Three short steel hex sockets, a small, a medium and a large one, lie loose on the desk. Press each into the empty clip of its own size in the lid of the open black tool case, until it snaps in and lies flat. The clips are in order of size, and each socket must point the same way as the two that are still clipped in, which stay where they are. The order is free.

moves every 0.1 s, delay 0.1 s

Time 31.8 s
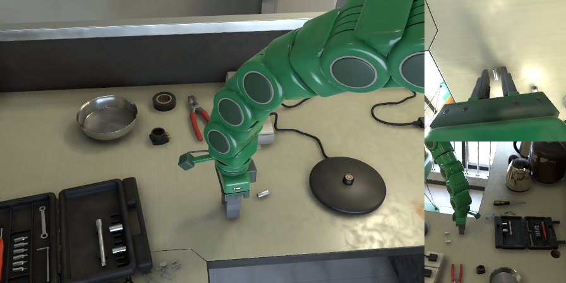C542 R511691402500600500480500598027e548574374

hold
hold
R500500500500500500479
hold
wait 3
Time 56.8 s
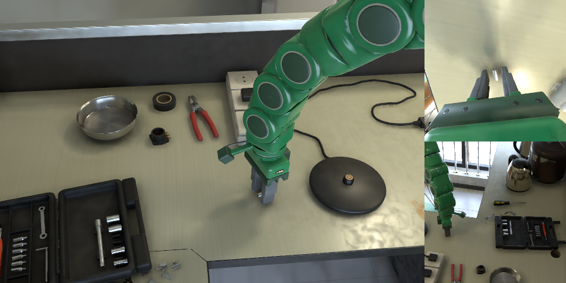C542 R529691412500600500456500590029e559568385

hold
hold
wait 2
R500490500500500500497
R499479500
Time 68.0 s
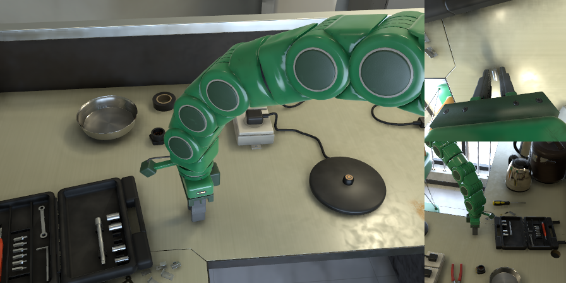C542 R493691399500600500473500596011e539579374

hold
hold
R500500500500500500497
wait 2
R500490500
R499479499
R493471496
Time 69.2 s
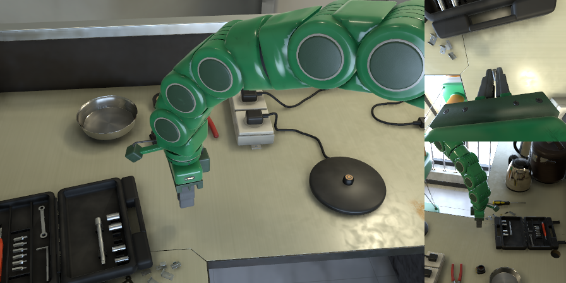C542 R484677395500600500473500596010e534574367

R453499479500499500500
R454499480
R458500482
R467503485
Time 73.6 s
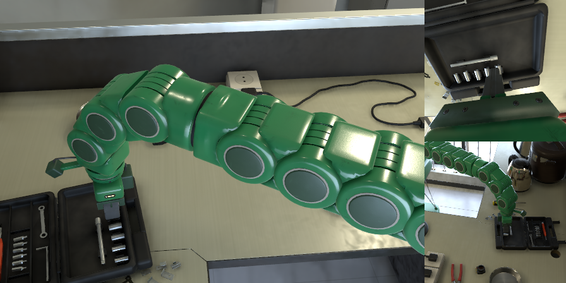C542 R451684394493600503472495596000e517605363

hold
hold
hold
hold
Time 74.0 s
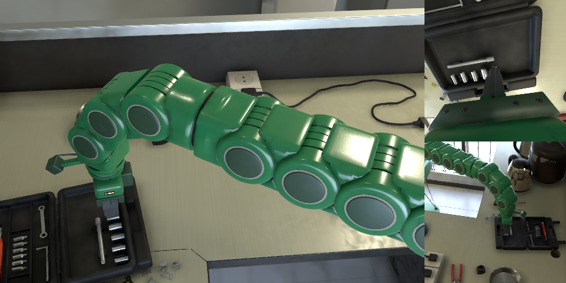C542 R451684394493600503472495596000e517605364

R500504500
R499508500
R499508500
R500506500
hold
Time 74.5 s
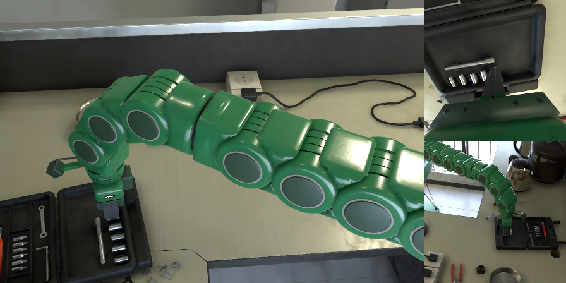C542 R451687394493600503472495596000e517608364

R501503500
R502503500
hold
R502506500
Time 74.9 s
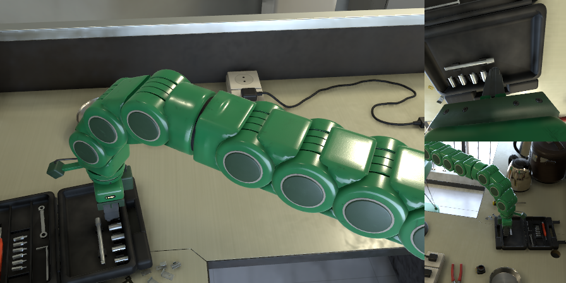C542 R451687394493600503472495596000e517607364

R501509500
R501511501
R501513501500500500500
hold
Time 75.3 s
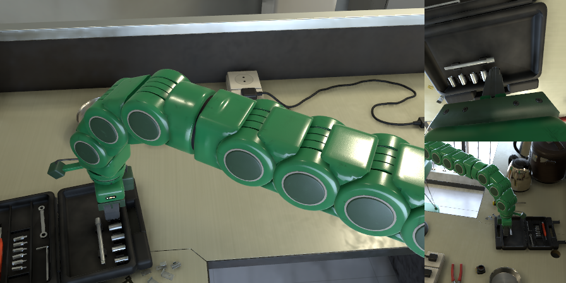C542 R451687394492600504472494596000e517607364

R501513500
hold
hold
R501504500
R501496499
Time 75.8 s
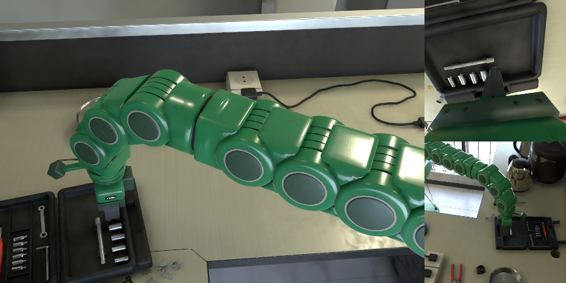C542 R451687394493600504472494596000e517606364

R502491494499500499500
R503490488499500498500
R506494479499500497500
R508498473498500496500
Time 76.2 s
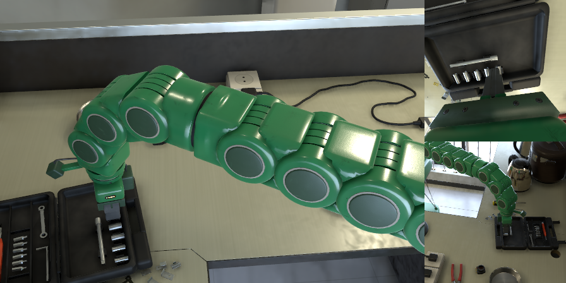C542 R453684391495600503472496596000e517601361

R506499478498500496500
R504500486499501497500
R502501493499501498500
hold
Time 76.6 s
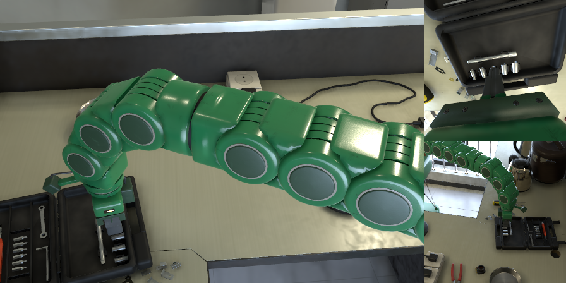C542 R455684382500600501472499596000e516599357

hold
hold
hold
R500503500
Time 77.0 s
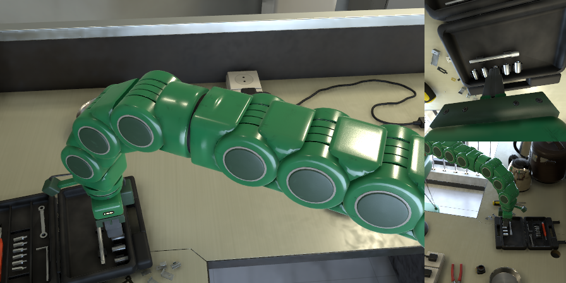C542 R455684382500600500472500596000e516599357

R500507500
R499509500
R499507500
R499503500
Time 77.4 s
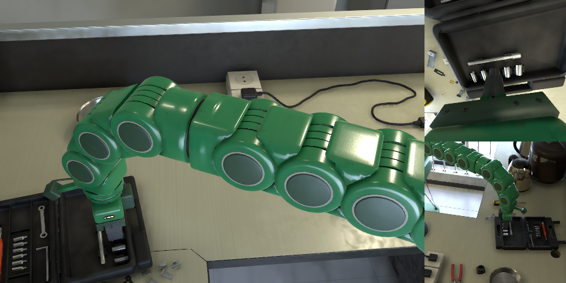C542 R455687382500600500472500596000e516602358

hold
R499502499
R498503499
R498505499
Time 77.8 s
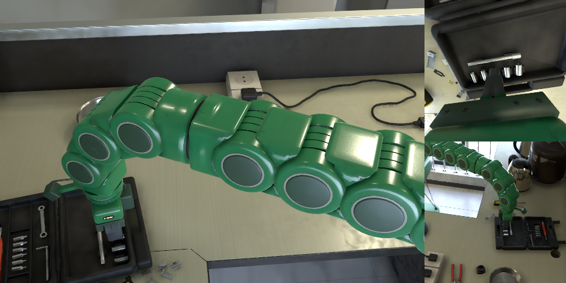C542 R454687382500600500472500596000e515603357

R499508499
R500510499
R500512499
hold
R500513499
hold
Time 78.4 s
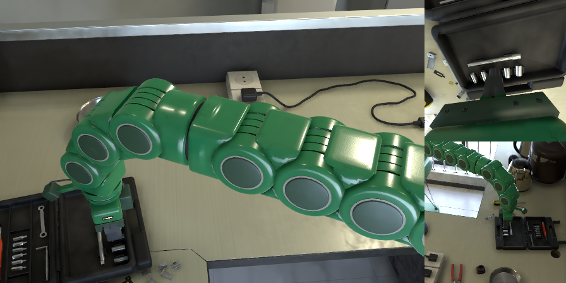C542 R454687382500600500472500596000e515603357

hold
R500504499
R500495500
R498491506500499502500
R496489514501500503500
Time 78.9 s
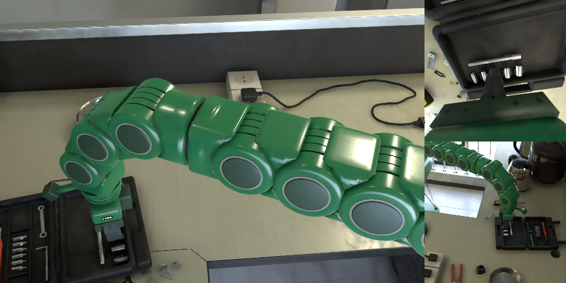C542 R454686383499600500472500596000e516602358

R493493522502500504500
R491498526502500505500
R493504522502500504500
R497509513501500503500
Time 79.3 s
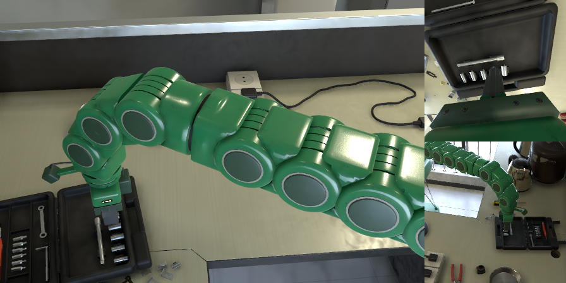C542 R451685393494600503472495596000e516607363

R499509506
R500506502
hold
R501503499
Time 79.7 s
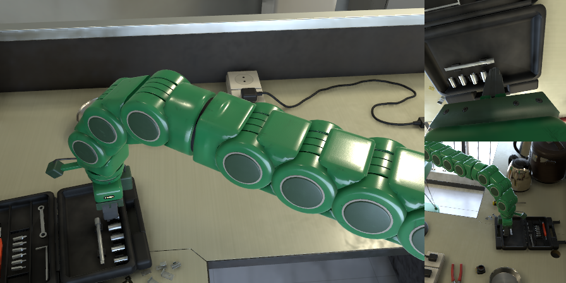C542 R450687394492600503472495596000e517608364

R502503500
R503503500
hold
hold
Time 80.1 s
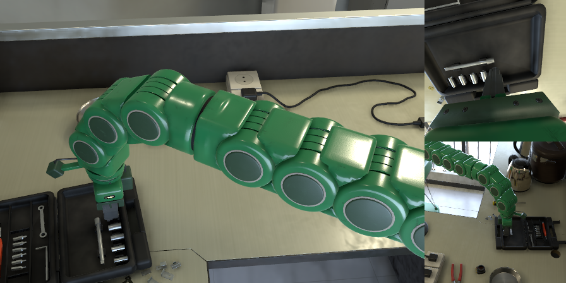C542 R451687394492600503472495596000e517607364

hold
R502503500
hold
hold
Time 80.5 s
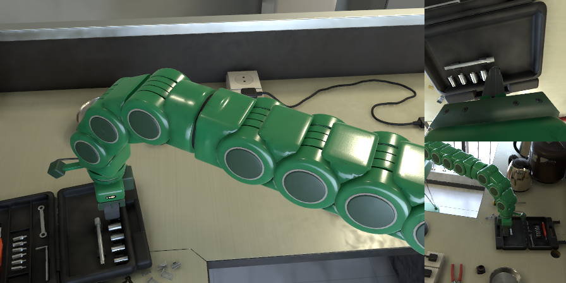C542 R451687394492600503472495596000e517606364

hold
R501494500
R503485498500500500540
R507477492500500499540
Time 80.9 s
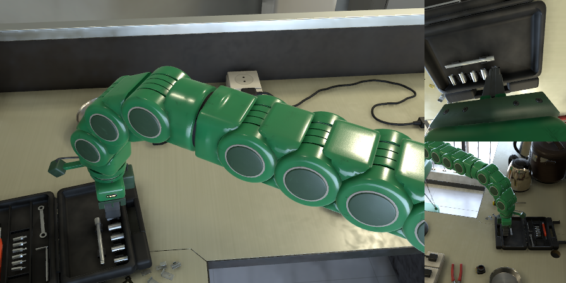C542 R452683394492600503472495596011e518603364

R512474485499500497540
R515474481498500495540
R516477481498500495540
R512481485499500496540
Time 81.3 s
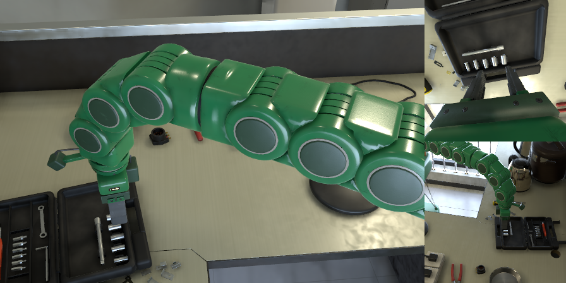C542 R459672386498600501472498596068e520588360

R508487489499500497529
R505493493
R503495496
hold
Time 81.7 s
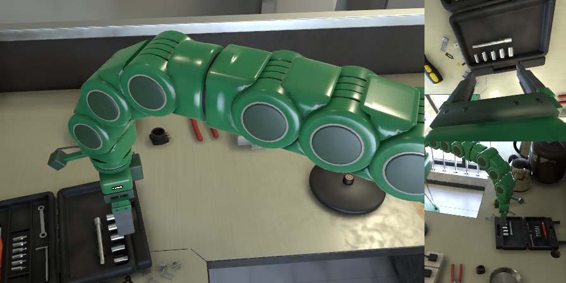C542 R460669383500600501472499596090e521583358

hold
hold
hold
hold
R494507498498500505460
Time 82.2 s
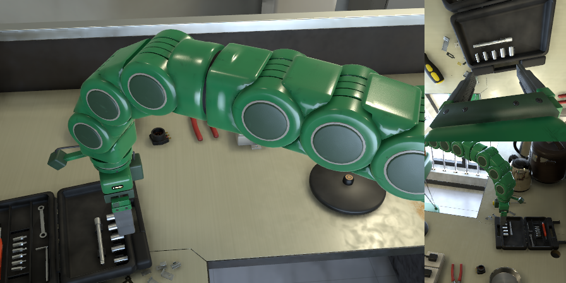C542 R460669383500600500472500596090e521583358

R486515496496500511460
R480520494495500515460
R478523493495499517460
R483521496496500514460
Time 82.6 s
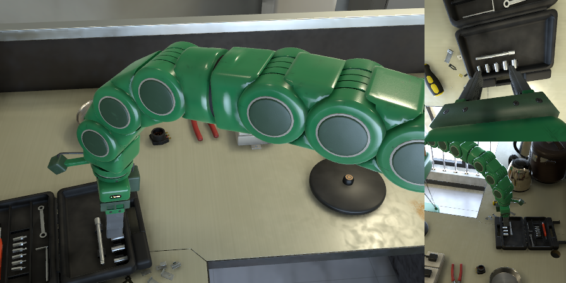C542 R452678381480598494472500596044e524585361

R490517498498500510471
R494516498499500506500
R497515499
R499514500
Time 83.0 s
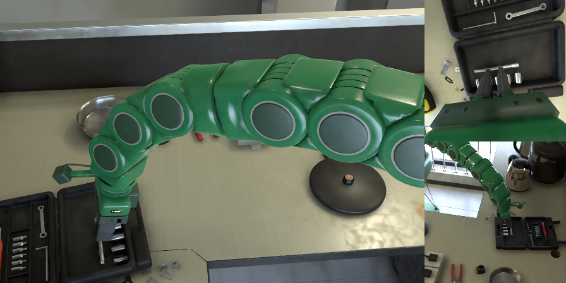C542 R449685380471595492472500596015e524589362

R500511500500500501500
R501507500
hold
hold
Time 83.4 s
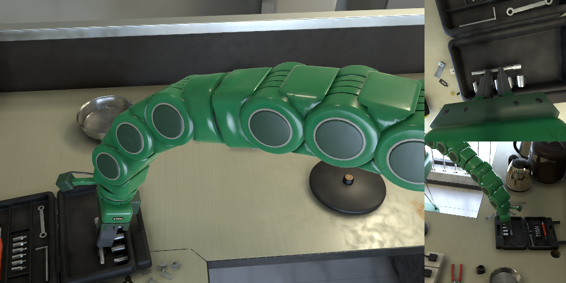C542 R449688380470595492472500596015e524591363

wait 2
R502500500
R503500501
R502500501
hold
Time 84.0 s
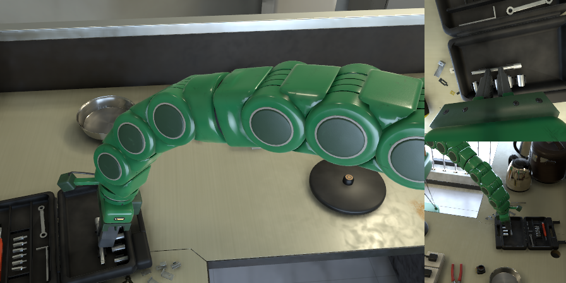C542 R450688380470595492472500596015e525590363

R501500500500500500493
hold
hold
hold
hold
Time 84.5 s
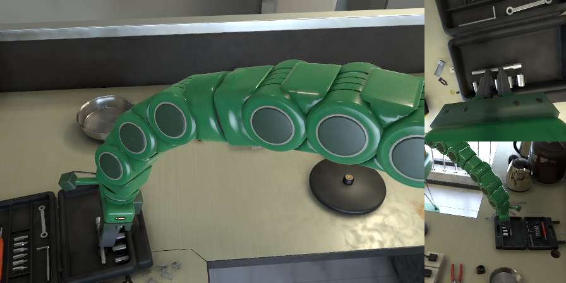C542 R450688380470595492472500596015e525590363

hold
hold
hold
R500498500500500500497
R500496500
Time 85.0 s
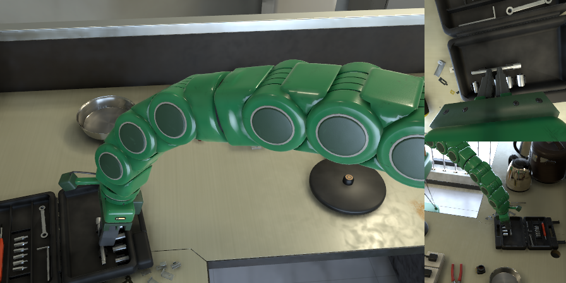C542 R450688380470595492472500596010e525590363

R500496500
hold
hold
hold
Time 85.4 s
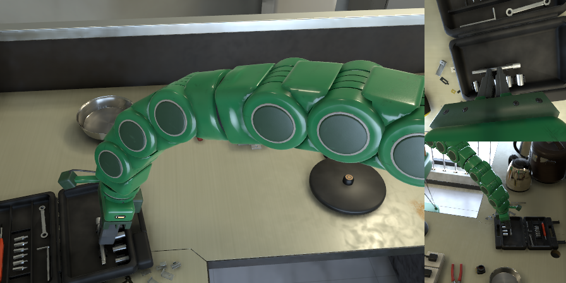C542 R450687380470595492472500596010e525589363

R500498500
R500496500
hold
hold
hold
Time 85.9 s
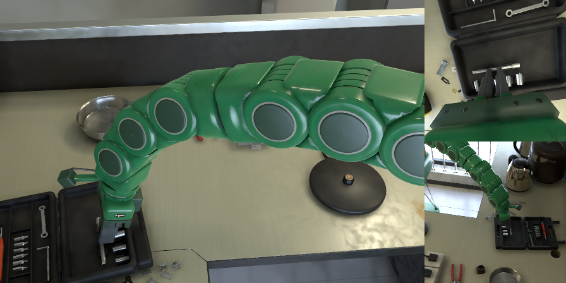C542 R450686380470595492472500596010e525588363

R499490500
R499481500
R503477502
R509479504
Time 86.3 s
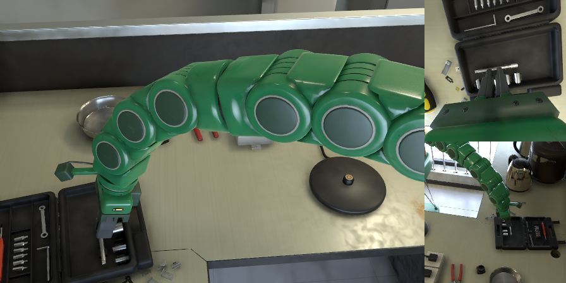C542 R450680381470595492472500596010e526584363

R519486509
R529494514
R539500519
R545501522
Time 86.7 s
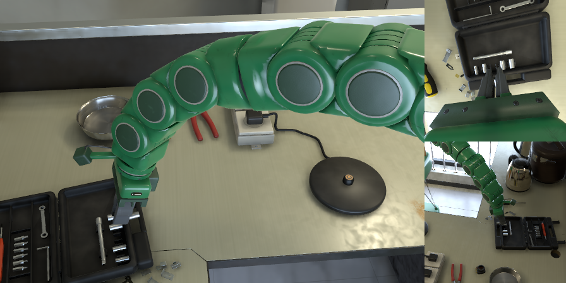C542 R462676387470595492472499596010e535575368

R544502522
R537502519500500499500
R529504513
R521508511
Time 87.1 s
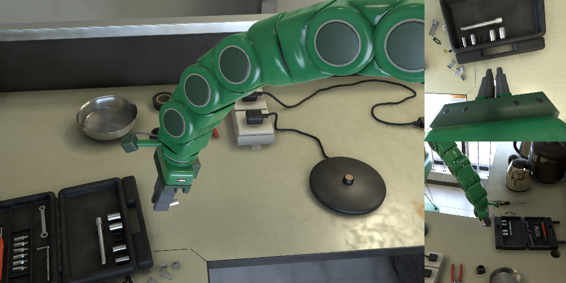C542 R480678395470595492472500596010e546570376

R513515507
R507518503
R503519501
R501519500
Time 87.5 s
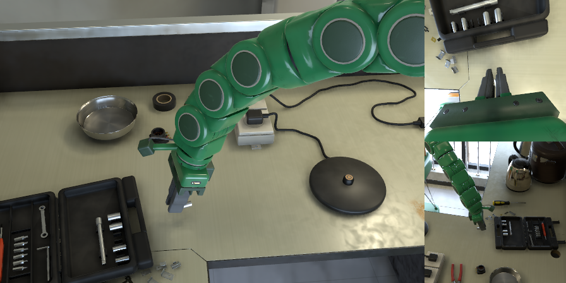C542 R483685396470595491472500596010e547574379

R500515500
R499509500
R499503500
hold
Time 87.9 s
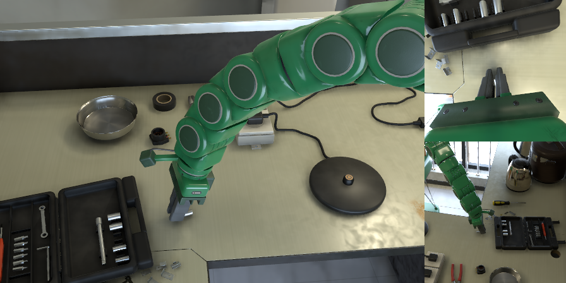C542 R483690396471595491472500596010e546578379

hold
R500500500
R500500500500500500520
hold
hold
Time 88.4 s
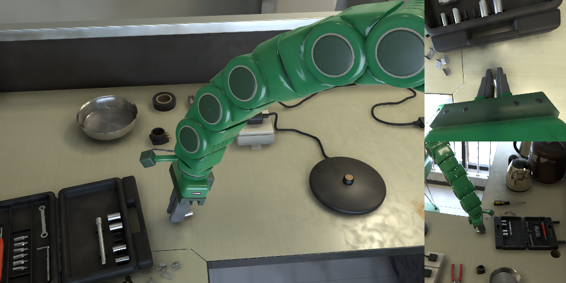C542 R483690396471595492472500596026e546578379

hold
hold
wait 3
R504500501502499495500
R508500502503498489500
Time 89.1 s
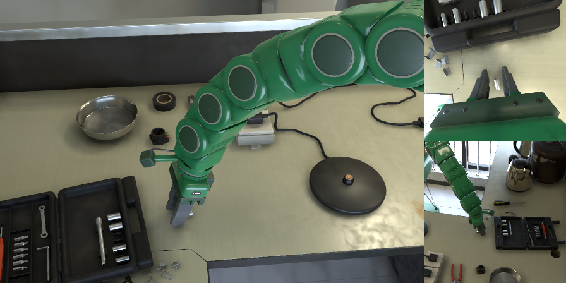C542 R483689397476597493471499596030e544577379

R511500503505497484500
R512501503506497483500
R509502503505498486500
R507504501503499490500
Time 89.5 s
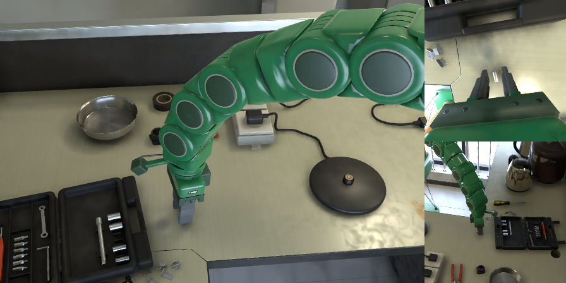C542 R487690398495600499468499595030e537579373

R504506501501499495500
R501506501
R499504501
R499502500
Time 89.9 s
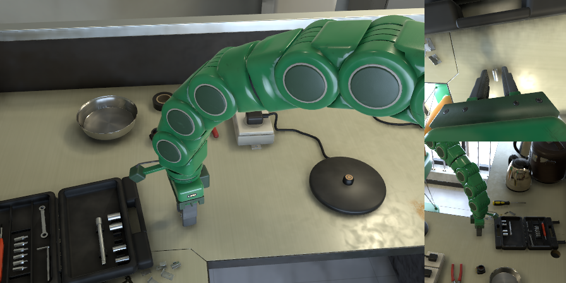C542 R489692398500600500467500594030e535581373

hold
hold
hold
R499500500
R499497500500500500478
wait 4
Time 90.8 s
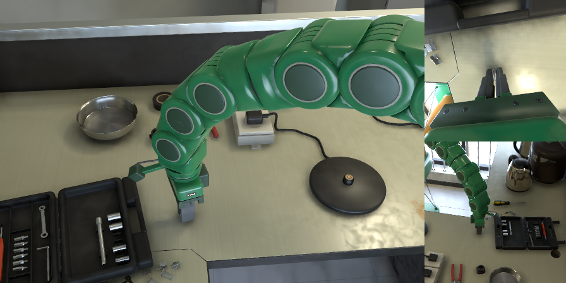C542 R488691398500600500467500594010e535581373

R500499500500500500497
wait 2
R500490500
R499480500
R495472498
R489470494
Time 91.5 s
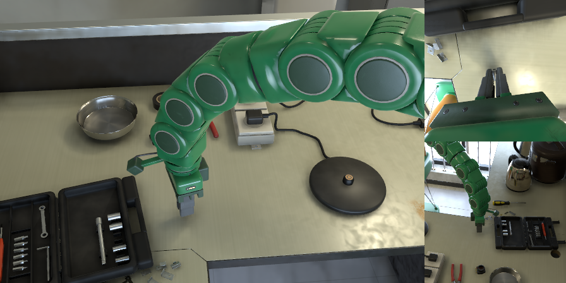C542 R487683398500600500467500594010e536576372

R478478488500501499500
R466489483500502499500
R458495479500502500500e474520480
R455498478500502501500
